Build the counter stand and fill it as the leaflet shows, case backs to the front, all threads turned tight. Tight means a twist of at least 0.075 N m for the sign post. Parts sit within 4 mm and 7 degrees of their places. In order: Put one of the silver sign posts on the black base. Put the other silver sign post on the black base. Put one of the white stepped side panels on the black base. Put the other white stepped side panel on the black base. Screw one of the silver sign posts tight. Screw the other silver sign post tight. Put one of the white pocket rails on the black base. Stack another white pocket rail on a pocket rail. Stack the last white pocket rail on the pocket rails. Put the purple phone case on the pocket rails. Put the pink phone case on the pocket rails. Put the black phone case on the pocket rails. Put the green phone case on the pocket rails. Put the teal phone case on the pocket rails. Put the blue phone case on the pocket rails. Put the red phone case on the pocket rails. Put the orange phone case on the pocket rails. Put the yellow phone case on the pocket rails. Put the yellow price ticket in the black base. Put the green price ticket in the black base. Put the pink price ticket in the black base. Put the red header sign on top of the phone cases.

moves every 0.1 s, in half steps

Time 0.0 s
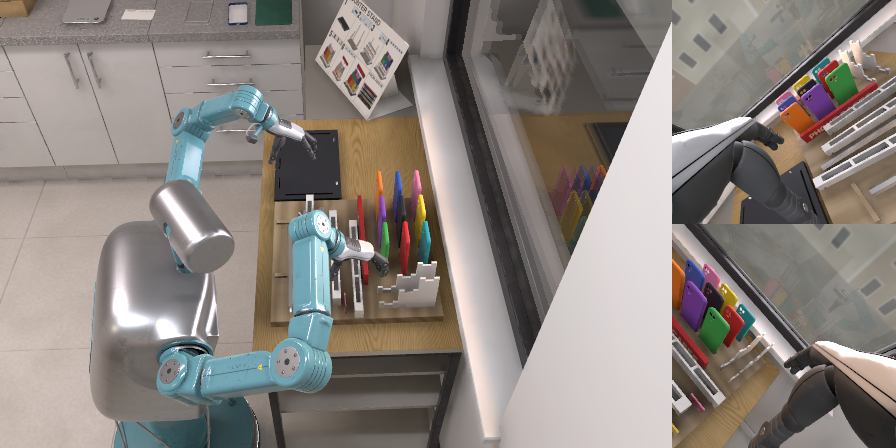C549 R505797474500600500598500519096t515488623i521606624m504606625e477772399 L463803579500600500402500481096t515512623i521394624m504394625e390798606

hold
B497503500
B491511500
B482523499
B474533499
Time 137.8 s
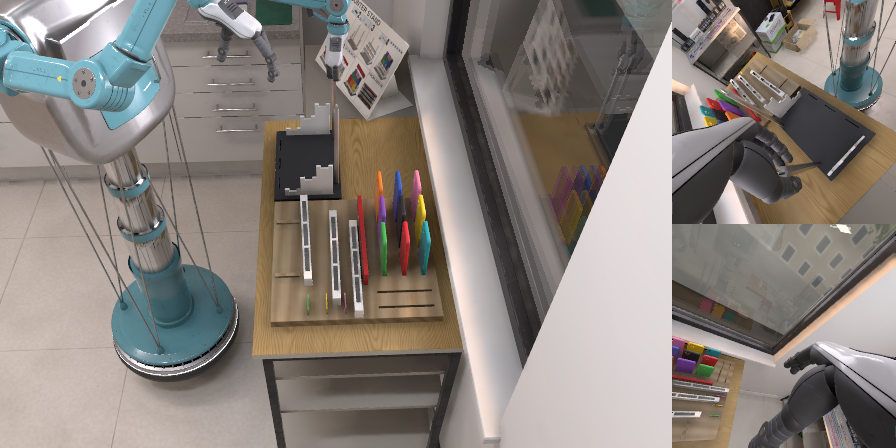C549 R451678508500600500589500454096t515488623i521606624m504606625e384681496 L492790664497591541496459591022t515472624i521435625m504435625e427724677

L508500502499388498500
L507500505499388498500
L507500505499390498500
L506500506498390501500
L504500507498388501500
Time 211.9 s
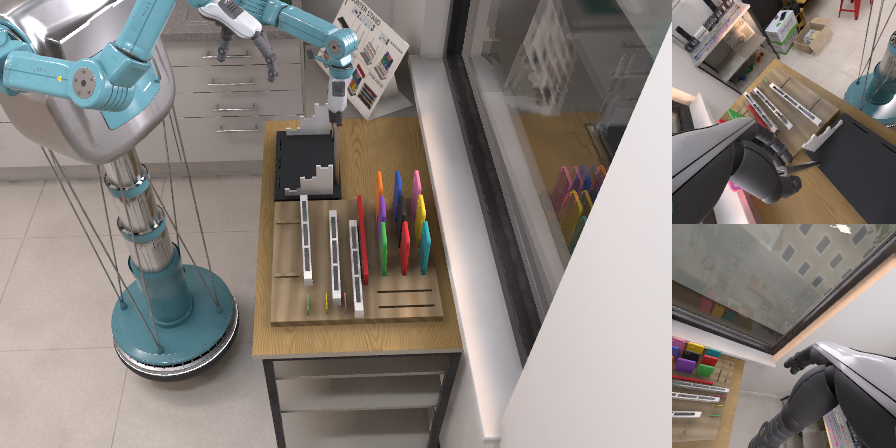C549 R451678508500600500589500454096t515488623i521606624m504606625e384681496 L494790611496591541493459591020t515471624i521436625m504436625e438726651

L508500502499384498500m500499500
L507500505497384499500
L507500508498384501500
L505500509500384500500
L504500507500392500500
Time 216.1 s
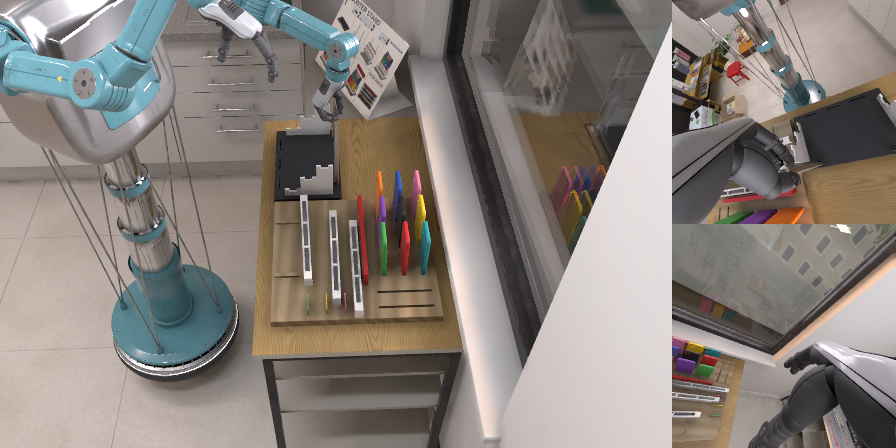C549 R452678508500600500589500454096t515488623i521606624m504606625e384681496 L493790611538591515584459535007t517467624i521441625m505449624e440724646

L495500512503612501500e505486509
L498500513502612499500
L496500509502588499500
L497500506503546501500t496488496m501498501
hold
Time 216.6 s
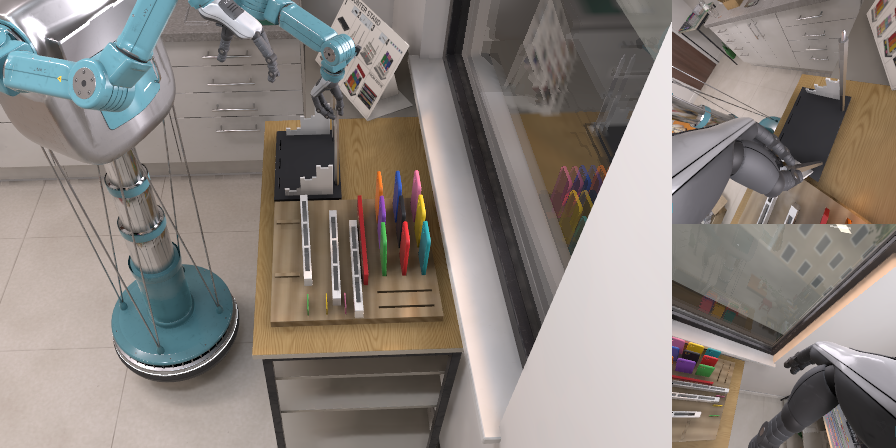C549 R452678508500600500589500454096t515488623i521606624m504606625e384681496 L493790612537591483584459464005t521466624i521442625m504448624e441721649

Lt493488496
hold
Lt495491497i499505498
Lt498497499i500502499
Lt500501500i500499500
Lt500501500i500499500m500498500
Lt499501500i500498500m500497500
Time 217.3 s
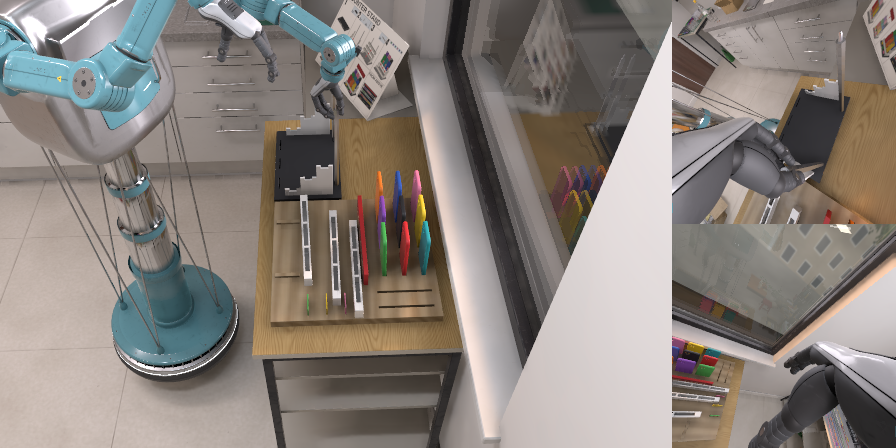C549 R451678508500600500589500454096t515488623i521606624m504606625e384681496 L493790612537591484584460464009t522469625i521441625m504447624e441721648

Lt499501500i500497500m500496500
Lt498505500i500494501m500491501
Lt495508500i500493501m500487501
Lt493508499
Lt495503500i500497500
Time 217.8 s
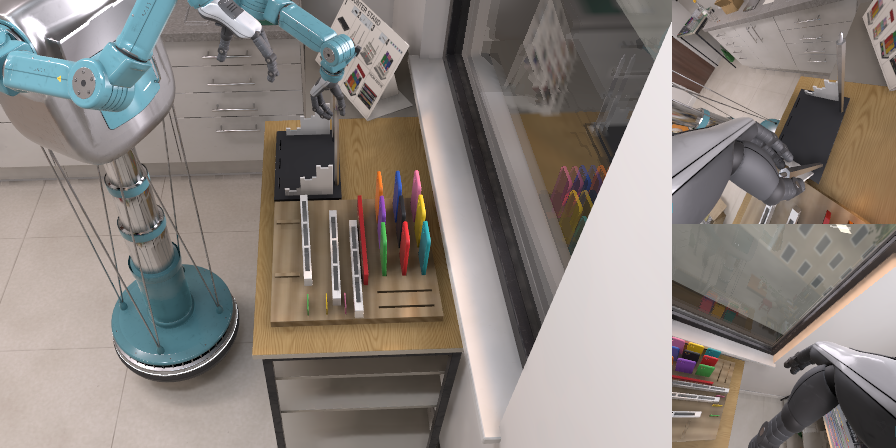C549 R451678508500600500589500454096t515488623i521606624m504606625e384681496 L493790612537591484584459463028t517476624i521434626m504434625e440721649

Lt497498500
hold
hold
hold
L500472500499500498500
L497446499498496497500
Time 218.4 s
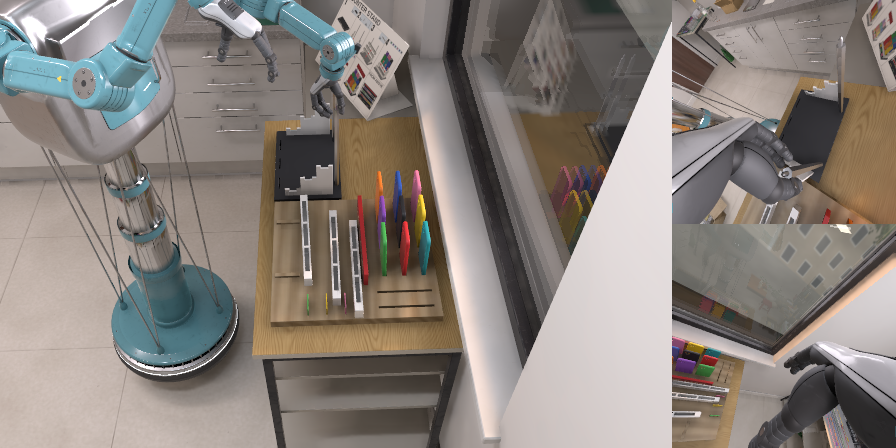C549 R452678508500600500589500454096t515488623i521606624m504606625e384681496 L493786612538591484583458464026t515474624i521433626m504433625e441721650

L488448500492488490500
L478470498486480483500
L474484498482474480500
L474490498482474480500
L475492496482474480500
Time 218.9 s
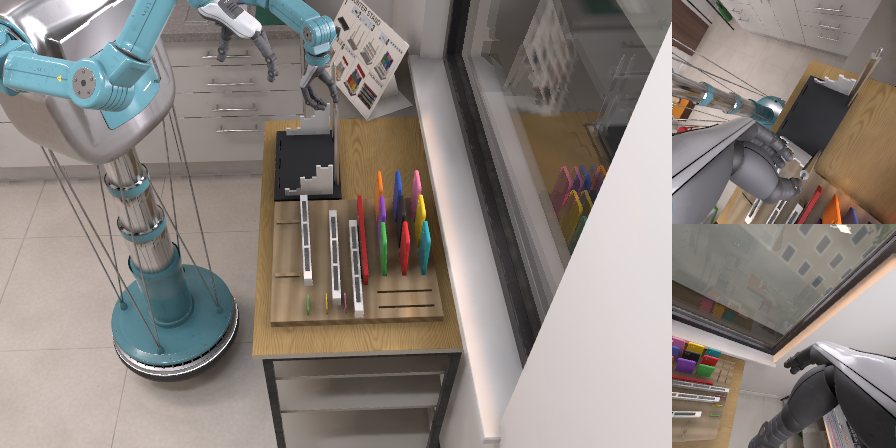C549 R451678508500600500589500454096t515488623i521606624m504606625e384681496 L488779612555581482580442486026t515474624i521433626m504433625e436720665

L476494495479474479500
L476494495479474479500
L476494495481474478500
L479496496482474480500
L484500495482474480500
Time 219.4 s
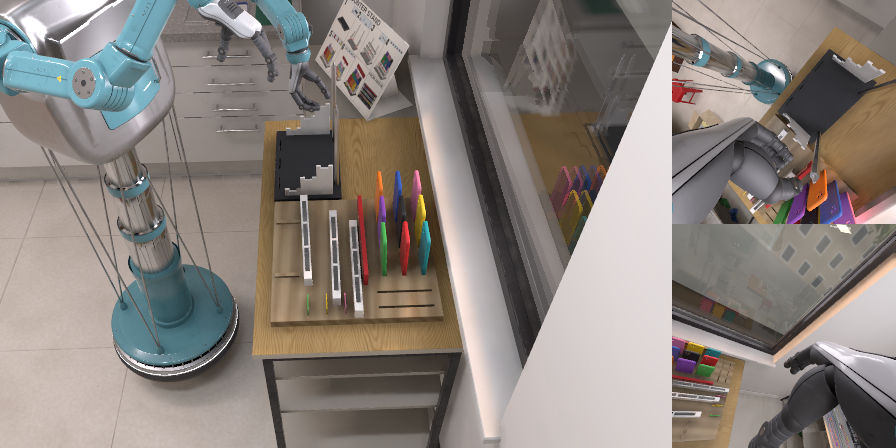C549 R451678508500600500589500454096t515488623i521606624m504606625e384681496 L483777610574566485567428515026t515474624i521433626m504433625e429721677

L490504494482474480500
L494508494481474478500
L498510497481474478500
L500512496481474478500
L502512495481474478500
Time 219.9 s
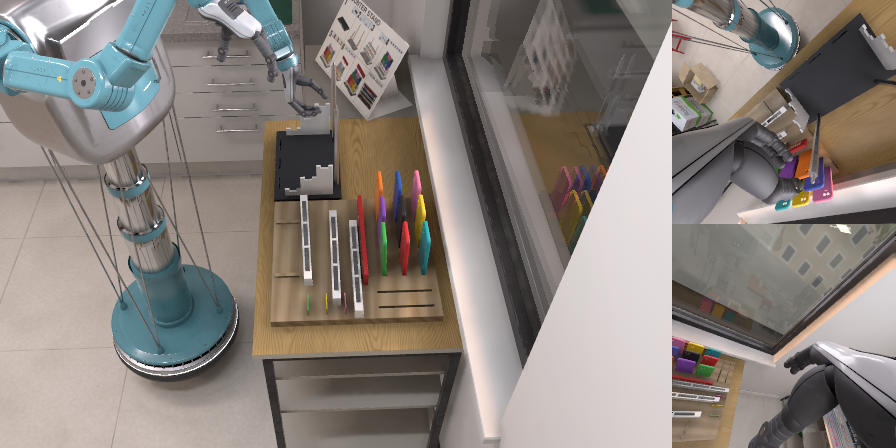C549 R451678508500600500589500454096t515488623i521606624m504606625e384681496 L483779610586550494548422539026t515474624i521433626m504433625e424723682

L502514492482474480500
L503514494482474480500
L503512494481474478500
L502512495481474478500
L503512494481474478500
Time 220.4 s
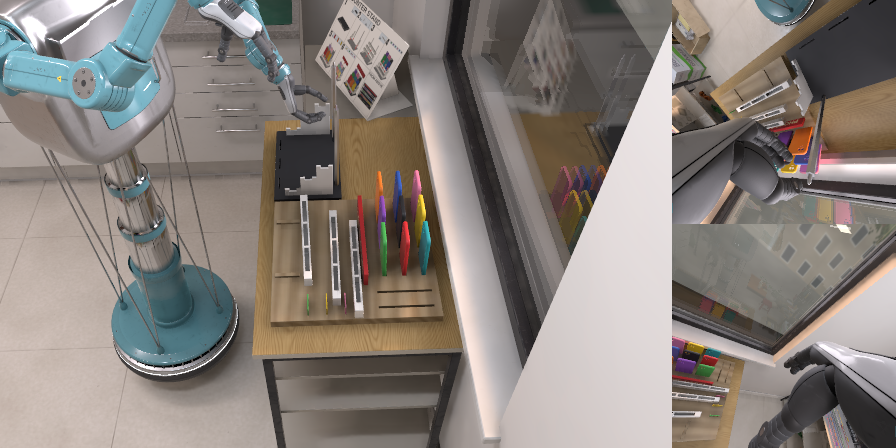C549 R451678508500600500589500454096t515488623i521606624m504606625e384681496 L484782608594532510519424562026t515474624i521433626m504433625e418732681

L503514494481474478500
L505512493481472478500
L505512493481472478500
L505512493483474477500
L503512494483474477500
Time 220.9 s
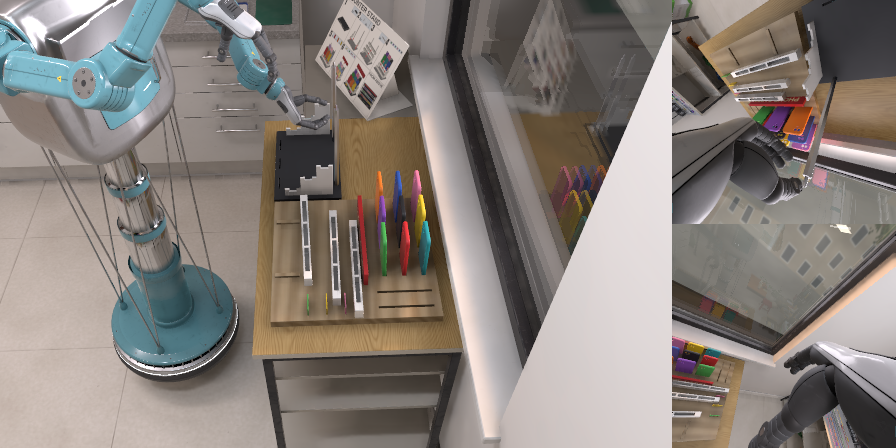C549 R451678508500600500589500454096t515488623i521606624m504606625e384681496 L485784607594516530488435575026t515474624i521433626m504433625e410744674

L505512493483474477500e472540463
L505512493481474478500e475538459
L505512493482474480500e472536454
L506512494482474480500
L508510493483474477500
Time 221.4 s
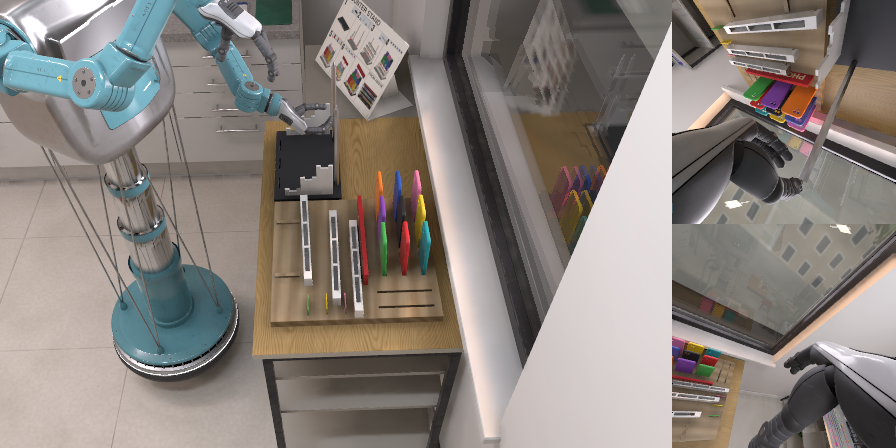C549 R451678508500600500589500454096t515488623i521606624m504606625e384681496 L486787607587506550458453578026t515474624i521433626m504433625e403754663

L507510492483474477500
L507510492481474478500
L507510492481474478500
L506510494482474480500
L506510494482474480500
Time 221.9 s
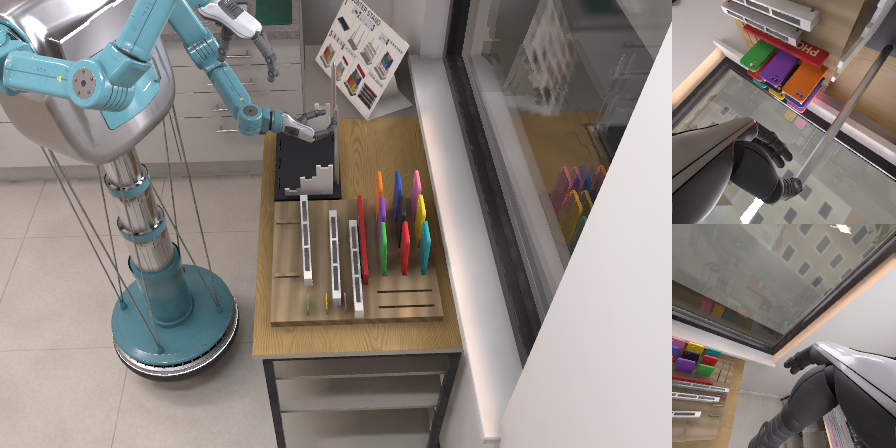C549 R451678508500600500589500454096t515488623i521606624m504606625e384681496 L488789606573500569433476570026t515474624i521433626m504433625e399760648

L508510493481474478500
L507510492481474478500
L507508492482476480500
L506506494487480484500
L505506497491486489500
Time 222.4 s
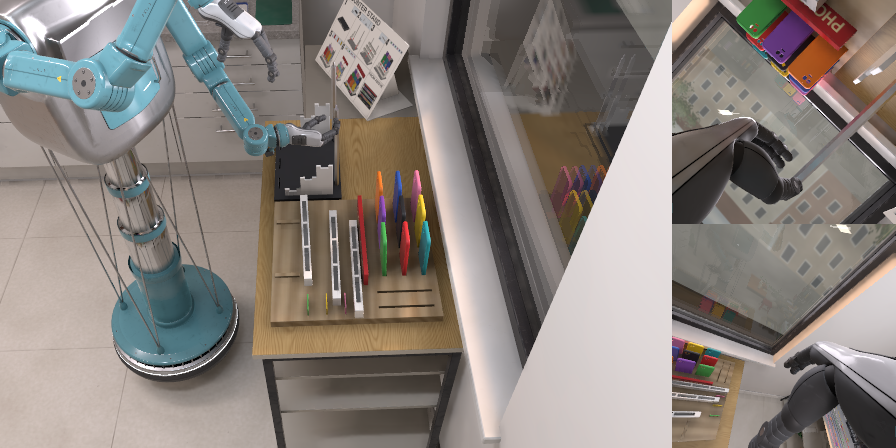C549 R451678508500600500589500454096t515488623i521606624m504606625e384681496 L489792604557499582418498557026t515474624i521433626m504433625e401759632

L502504499494492494500
hold
hold
hold
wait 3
L511500512500498500500
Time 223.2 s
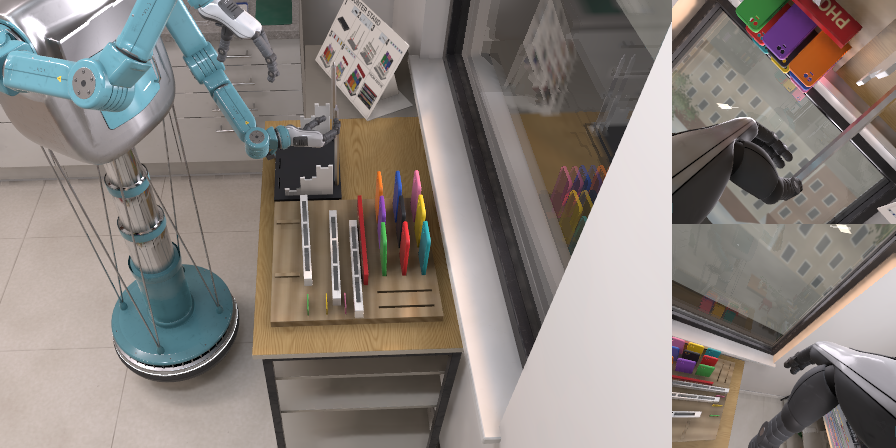C549 R451678508500600500589500454096t515488623i521606624m504606625e384681496 L489792604555500584416500555026t515474624i521433626m504433625e402759629

L521500525500496500500
L524500530
L518502529
L510500517
hold
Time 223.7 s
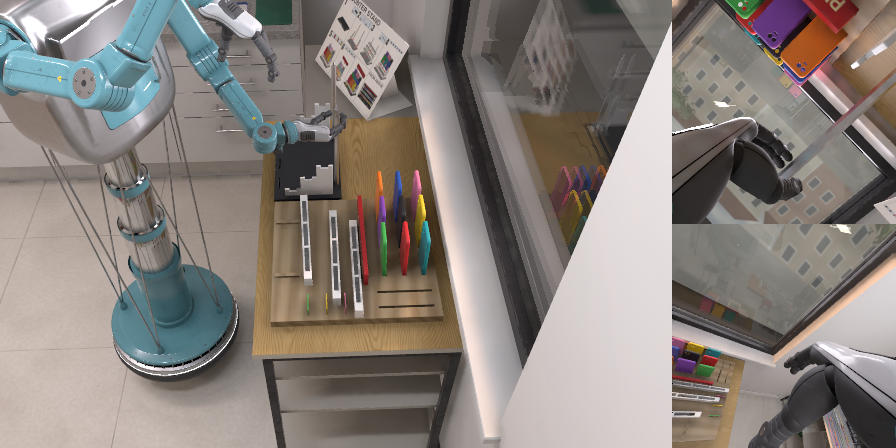C549 R452678508500600500589500454096t515488623i521606624m504606625e384681496 L493792611553500585415500553026t515474624i521433626m504433625e404758631

L500500500
hold
hold
Lt500494500i500506500m500504500
hold
Li500506500m500504500
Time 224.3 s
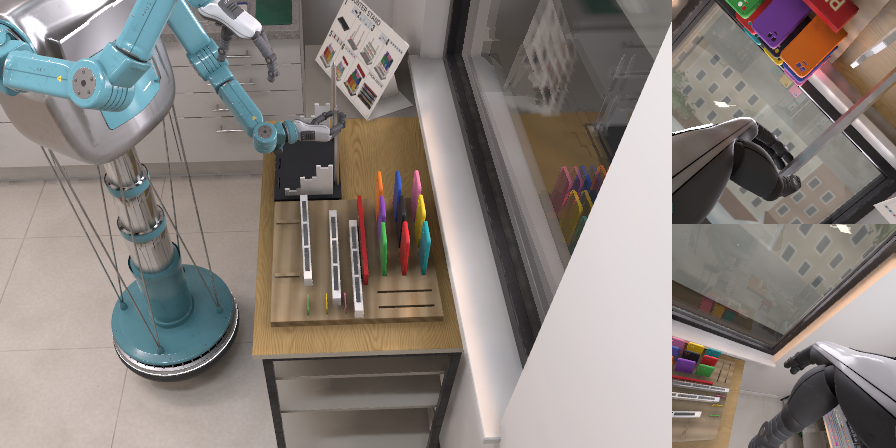C549 R451678508500600500589500454096t515488623i521606624m504606625e384681496 L493792611553500585415500553017t515469625i521438626m504436625e404758631

Lt500495500i500506500m500504500
Lt500496500i500506500m500504500
Lt500495500i500501499m500504500
Lt500500499m500505500
Lt500498499i500502499m499500500
